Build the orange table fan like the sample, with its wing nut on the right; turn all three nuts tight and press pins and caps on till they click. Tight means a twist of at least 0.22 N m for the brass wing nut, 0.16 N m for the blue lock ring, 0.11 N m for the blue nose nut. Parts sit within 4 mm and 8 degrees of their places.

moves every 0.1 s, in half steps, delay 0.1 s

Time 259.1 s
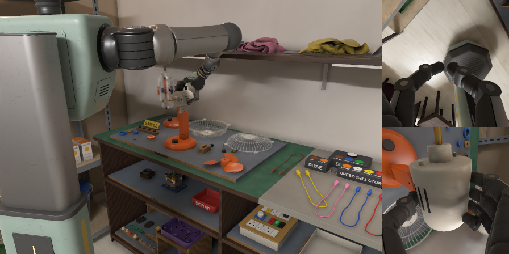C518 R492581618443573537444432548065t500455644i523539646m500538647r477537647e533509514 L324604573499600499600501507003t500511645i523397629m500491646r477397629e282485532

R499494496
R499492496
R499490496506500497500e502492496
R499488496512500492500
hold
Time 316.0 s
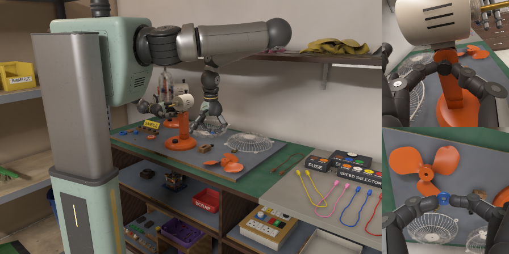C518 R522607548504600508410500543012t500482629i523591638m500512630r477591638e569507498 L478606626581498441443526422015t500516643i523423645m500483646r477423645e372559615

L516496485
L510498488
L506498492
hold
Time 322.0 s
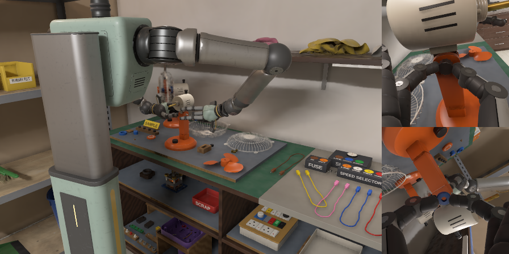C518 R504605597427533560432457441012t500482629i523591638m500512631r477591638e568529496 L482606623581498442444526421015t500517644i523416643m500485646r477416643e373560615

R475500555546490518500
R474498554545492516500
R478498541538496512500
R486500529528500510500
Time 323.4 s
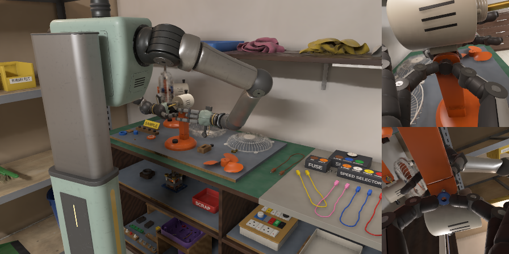C518 R496605612420501560442474423012t500482629i523591638m500512631r477591638e560548511 L482606623581498442444526421015t500517644i523416643m500485646r477416643e373560615

R488498505
R491498502
R496498501
hold
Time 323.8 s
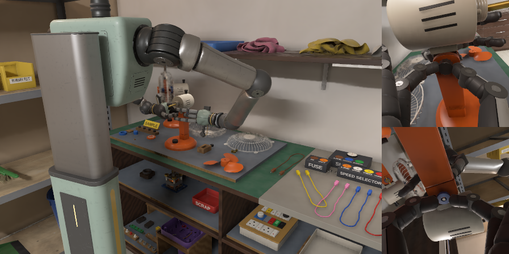C518 R494605613420501560442474423012t500482629i523591638m500512631r477591638e559549512 L482606623581498442444526421015t500517644i523416643m500485646r477416643e373560614

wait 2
R497498500
hold
R496498501
R496498501
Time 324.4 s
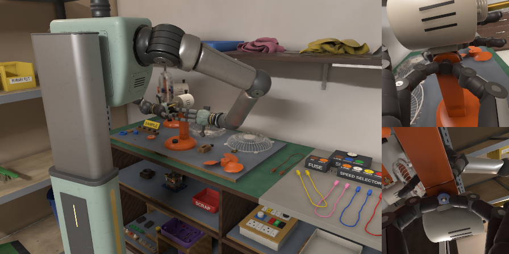C518 R494605614420501560442474423012t500482629i523591638m500512631r477591638e559549513 L482606623581498442444526421015t500517644i523416643m500485646r477416643e373560614

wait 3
Rt500501500m500497499
Rt500501500m500499500
Rt500499500m500501500
hold
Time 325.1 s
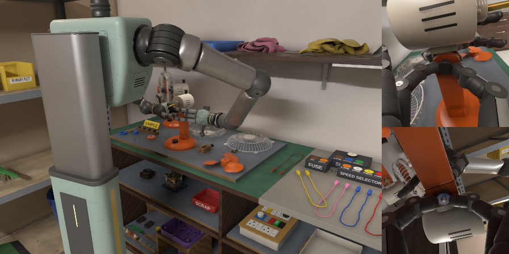C518 R494605614420501560442474423012t500482629i523591638m500512631r477591638e559549513 L482606623581498442444526421015t500517644i523416643m500485646r477416643e373560614

Rt500498500m500502500
Rt500496500i500504497m500506500r500504497
Rt500493500i500508494m500509500r500508494
Rt500493500i500509493m500509499r500509493
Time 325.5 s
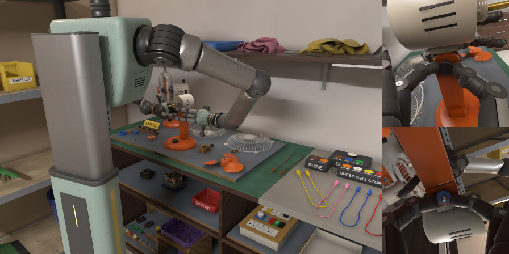C518 R494605614420501560442474423016t500481629i523591638m500514631r477591638e559549513 L482606623581498442444526421015t500517644i523416643m500485646r477416643e373560615

Rt500496500i500508494r500508494
Ri500505496r500505496
hold
Ri500501499r500501499
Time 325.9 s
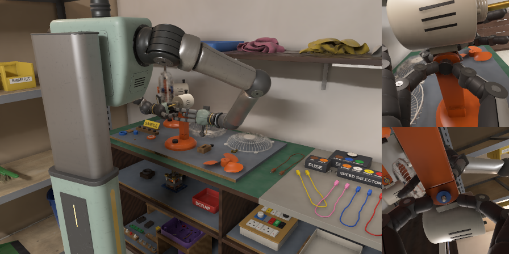C518 R494605614420501560442474423030t500475629i523601630m500523630r477602630e559549513 L482606623581498442444526421015t500517644i523416643m500485646r477416643e373560615

Ri500501499r500502498
hold
hold
L500498497
L502498496
Rr500503497
L503498494
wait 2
R506498495 L502498496
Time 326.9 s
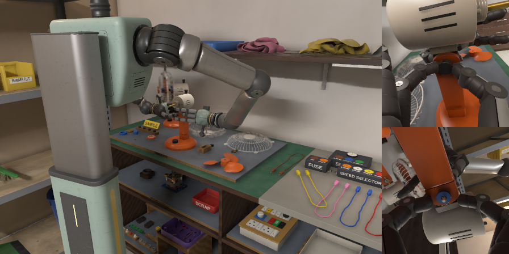C518 R494605614420501560442474423031t500475629i523602629m500523630r477600631e559549513 L482606623581498442444526421015t500517644i523416643m500485646r477416643e373560614

R513498488
R525498480 L500498497
R531498474
R531498474e506492489
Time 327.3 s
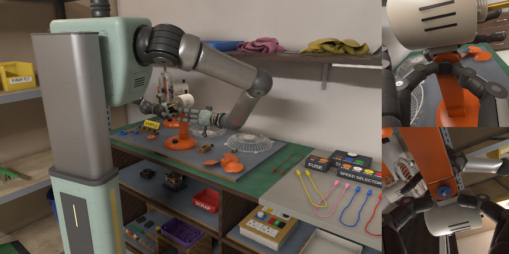C518 R498605610420501560442474423031t500475629i523602629m500523630r477600631e560548509 L482606623581498442444526421015t500517644i523416643m500485646r477416643e373560615

R522498480
R512498489
hold
hold
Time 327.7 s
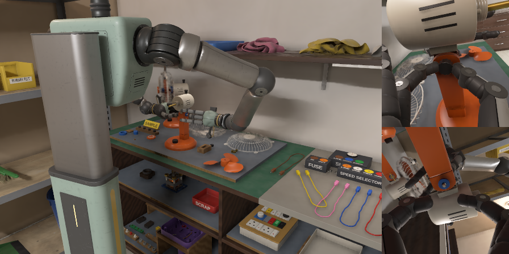C518 R502605608420501560442474423031t500475629i523602629m500523630r477600631e561546508 L482606623581498442444526421015t500517644i523416643m500485646r477416643e373560614

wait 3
Rt500495506i500496503m500506506r500499500
Rt500481515i500487510m500521515r500490507
Rt500463518i500478515m500539517r500482512
Rt500458512i500476514m500544510r500479512
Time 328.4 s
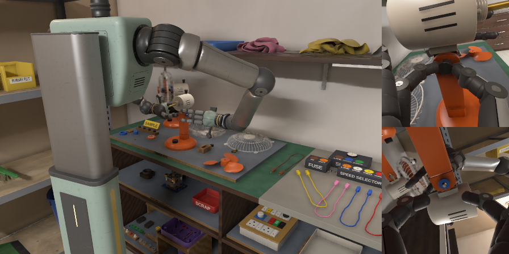C518 R502605608420501560442474423051t500466638i523596634m500535641r477593637e561547508 L482606623581498442444526421015t500517644i523416643m500485646r477416643e373560614

Rr500485506
Rt500479498r500493502
Ri500496502m500505499
Ri500498501
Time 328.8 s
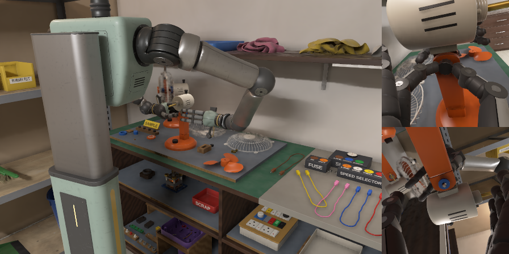C518 R502605608420501560442474423126t500427646i523575646m500573647r477573647e561547508 L482606623581498442444526421015t500517644i523416643m500485646r477416643e373560614

R503498497t500500499i500497500m500498500r500499499
R520504492t500505500i500494500m500494500r500495500
R545512484t500508500i500491500m500491500r500492500
R573520474t500510500i500490500m500490500r500490500
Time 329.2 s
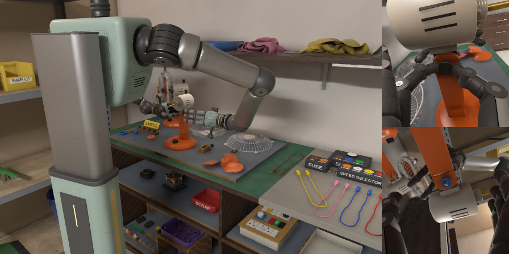C518 R506606606420501560442474423120t500430646i523569647m500568647r477569647e561547506 L482606623581498442444526421015t500517644i523416643m500485646r477416643e373560614

R594522463497498500500t500510500i500489500m500490500r500489500
R597520449494500500500t500508500i500489500m500489500r500489500
R595514438492500500500t500507500i500489500m500489500r500490500
R585504425487500498500t500506499i500489500m500489500r500489500
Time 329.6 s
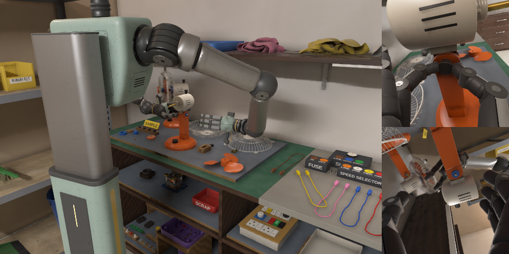C518 R527611596420503559442471424098t500440646i523556647m500555647r477556647e562549499 L482606623581498442444526421015t500517644i523416643m500485646r477416643e373560614

R579498417483500499500t500506499i500489500m500489500r500489500
R572496418480502499500t500507499i500488500m500489500r500489500
R566498424476502498500t500508500i500488500m500489500r500489500
R554498440472502496500t500509500i500488500m500489500r500489500
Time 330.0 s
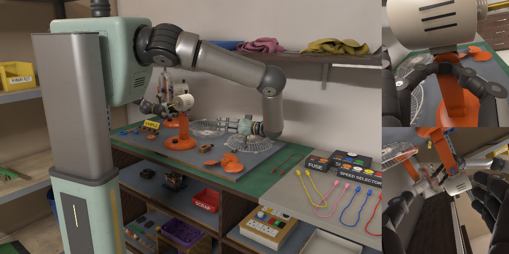C518 R541611581420511559441462428081t500446645i523544647m500544647r477545647e565543490 L482606623581498442444526421015t500517644i523416643m500485646r477416643e373560614

R542500457465504497500t500510500i500488500m500488500r500489500
R525504477456508497500t500510500i500488500m500488500r500488500
R513508494451512494500t500510500i500488500m500488500r500488500
R503510503448514493500t500510500i500488500m500488500r500488500
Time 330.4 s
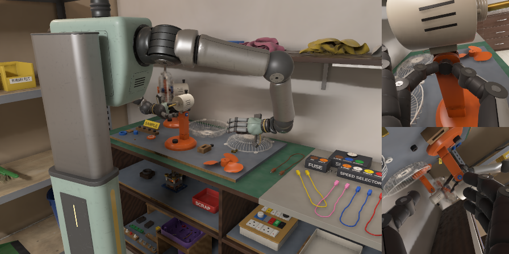C518 R550613573425533557436443448055t500457645i523529647m500530647r477531647e568528484 L482606623581498442444526421015t500517644i523416643m500485646r477416643e373560615

R497510506445516493500t500510500i500488500m500488500r500488500e504464499
R495512507447520492500t500511500i500494500m500494500r500492500e504476502
R495512507447522489500t500512500i500494500m500494500r500494500e504478510
R497512508447526489500t500513500m500496500r500495500e504482516
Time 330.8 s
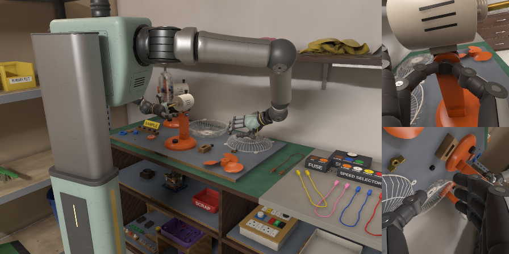C518 R550616574433555551429433479036t500466645i523519647m500520647r477520647e569522483 L482606623581498442444526421015t500517644i523416643m500485646r477416643e373560615

R495512510450528489500t500513500
R495512510451530488500t500503499i500498499m500497499r500497499
R495512510452532487500t500508497i500495498m500495498r500495498
R494512511457534485500t500503500i500499500m500499500r500500499
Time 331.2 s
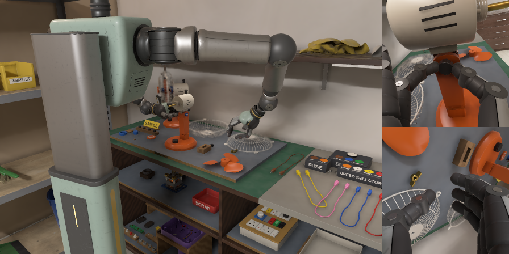C518 R550620576450579537424440525021t500477645i523515646m500515646r477515646e569518488 L482606623581498442444526421015t500517644i523416643m500485646r477416643e373560615

R494514511458538484500t500502500m500499500r500499500
R495514510458540481500t500508498i500497499m500497499r500497499
R494514511463540480500t500500501i500501500m500501500r500501500
R494514511464540479500t500501500m500501500r500501500e492492575
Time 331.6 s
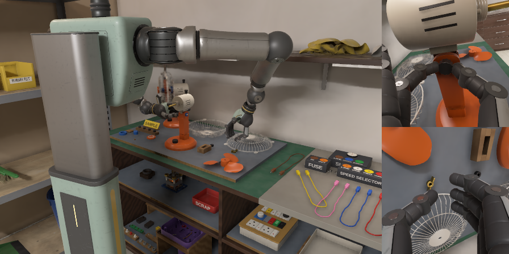C518 R549623578468591525429459557014t500482644i523514646m500513646r477514646e569517495 L482606623581498442444526421015t500517644i523416643m500485646r477416643e373560615

R492514510466542477500t500500501m500503501r500503501e488492582 Lt500472484m500541474
R494514511470544476500e482494581
R494514508473544473500
R495510507478536476500
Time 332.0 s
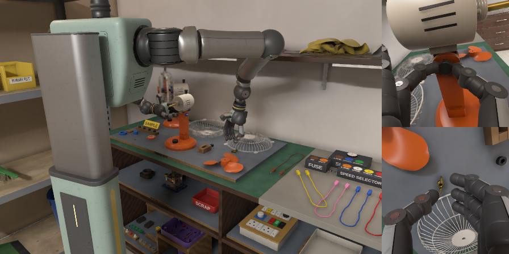C518 R549627580489599509447487584016t500482645i523515646m500516647r477516646e567516510 L482606623581498442444526421015t500517644i523415643m500485646r477415643e373560615

R496508504485524484500
R499504501493514493500
R499500499
R499498499501500499500
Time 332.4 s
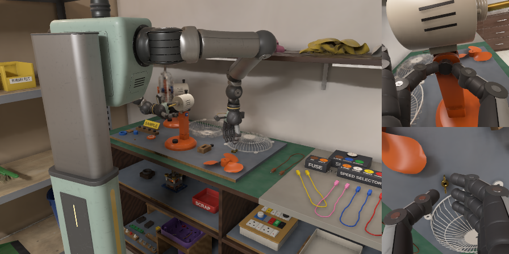C518 R549628581500600500461500592016t500483645i523515646m500516647r477516646e564516521 L482606623581498442444526421015t500517644i523415643m500485646r477415643e373560614

hold
hold
hold
hold
R499510499
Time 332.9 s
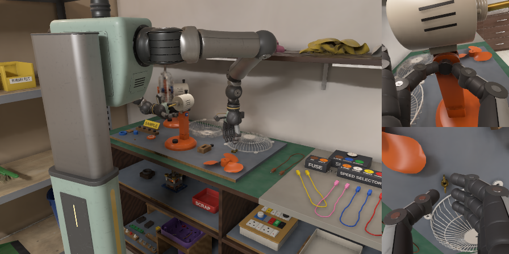C518 R549628581500600501460500592016t500483645i523515646m500516647r477516646e564516521 L482606623581498442444526421015t500517644i523415643m500485646r477415643e373560614

R499524496
R499540496
R499548496499500501500
R497542497
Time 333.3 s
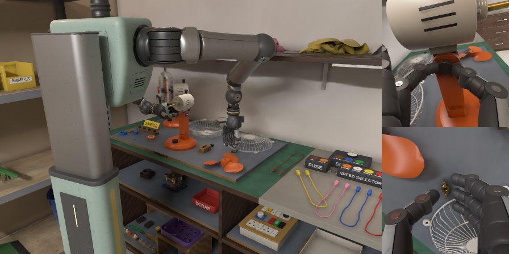C518 R549636581500600500460500592016t500483645i523515646m500516647r477516646e563521523 L482606623581498442444526421015t500517644i523415643m500485646r477415643e373560614

R497530497
R499518499
R500510497
R500504500
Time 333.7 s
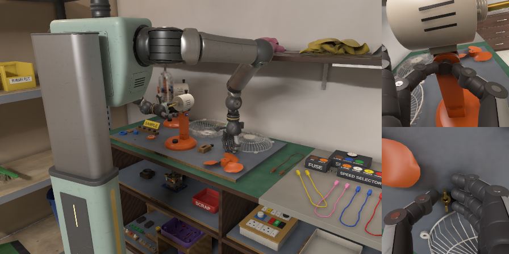C518 R549641581500600500460500592016t500483645i523515646m500516647r477516646e562523524 L482606623581498442444526421015t500517644i523415643m500485646r477415643e373560614

R499500499
hold
Rt500501500i500499500m500498500r500499500
Rt500504500i500496500m500495500r500495500
hold
Rt500504500i500496500m500495500r500495500
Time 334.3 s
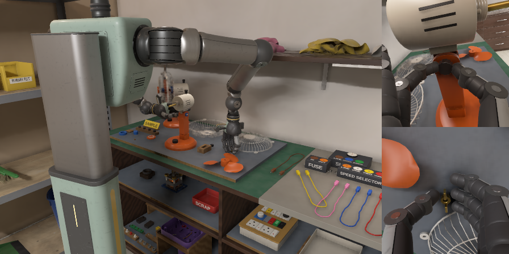C518 R549641581500600500460500592013t500483645i523515646m500514647r477515646e562524524 L482606623581498442444526421015t500517644i523415643m500485646r477415643e373560614

Rt500504500i500496500m500495500r500495500
Rt500504500i500496500m500495500r500495500
Rt500504500i500496500m500495500r500495500
Rt500504500i500496500m500495500r500495500
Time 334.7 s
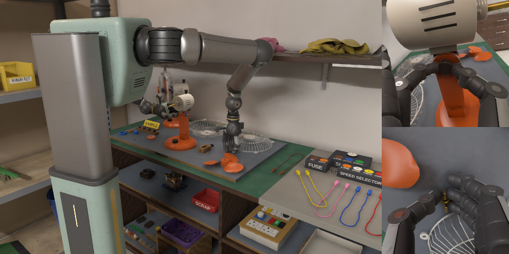C518 R549641581500600500460500592003t500488645i523509646m500508647r477509647e562524524 L482606623581498442444526421015t500517644i523415643m500485646r477415643e373560614

Rt500499500i500496500m500499500r500499500
Rt500504498i500499499m500497498r500498499
Rt500511495i500497498m500494497r500495497
Rt500518491i500494497m500490496r500491496
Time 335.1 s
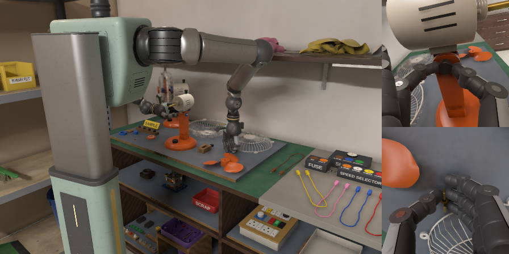C518 R549641581500600500460500592002t500488645i523506646m500507647r477507647e562524524 L482606623581498442444526421015t500517644i523415643m500485646r477415643e373560614

Rt500518491i500493497m500490496r500491496
Rm500489495r500491496
Rm500487494
Rr500491496
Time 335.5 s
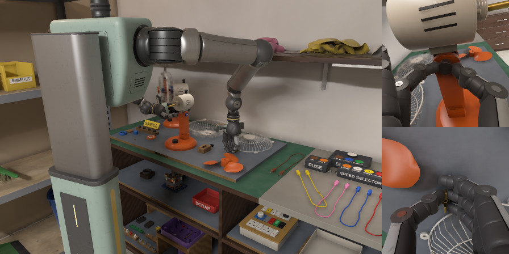C518 R549641581500600500460500592000t500492644i523500643m500508647r477506646e562524524 L482606623581498442444526421015t500517644i523415643m500485646r477415643e373560614

hold
R499498499
R499484499
R500468500500498500500e501478501
R496452501503488503500
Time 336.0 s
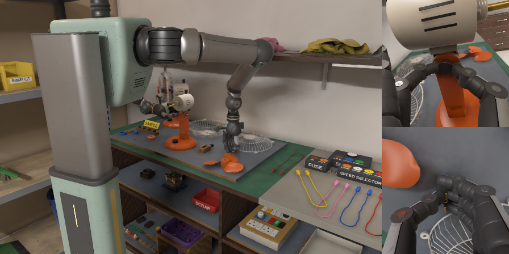C518 R549640581500600500460500592000t500492644i523499643m500508647r477506646e562523523 L482606623581498442444526421015t500517644i523415643m500485646r477415643e373560614

R491448502505478506500
R484458506512460510500
R478472512519442515500
R474482513522434515500
